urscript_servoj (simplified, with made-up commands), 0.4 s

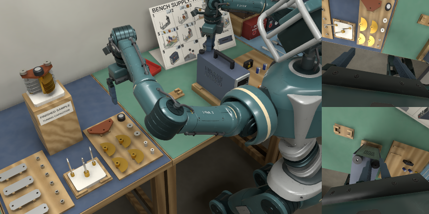R joints 103 13 -82 76 -81 103 -145, 490 -23 192, 1 0 -100, 50 -86 0, 23. L joints 5 118 13 99 121 -102 14, 344 446 273, 0 0 -100, 0 -100 0, 110. Torso joints 357. Base. Camera -458 839 1001, 63 -40 -67, -57 -82 -4
right: servoj([1.7928, 0.2274, -1.4333, 1.3299, -1.4051, 1.7979, -2.5322])
right: rq_move(201)
left: servoj([0.0837, 2.0565, 0.2318, 1.7252, 2.1107, -1.7805, 0.2517])
left: rq_move(0)
set_torso([0.357])
set_base([0.000, 0.000, 0.0000])

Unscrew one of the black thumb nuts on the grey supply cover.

right: rq_move(171)
